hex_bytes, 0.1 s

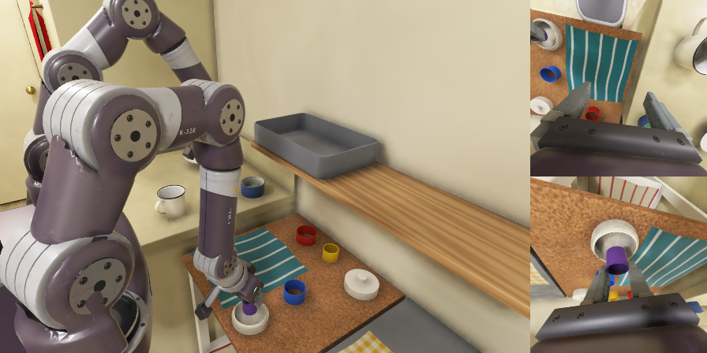R -31 601 550, 27 88 40, -83 0 56, 35. L -122 442 790, 0 100 0, -53 0 85, 94. Base. Camera 1473, 0 46 89, 100 0 0

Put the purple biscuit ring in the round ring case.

82B80684C800800800A9F800800800800800800000800800800
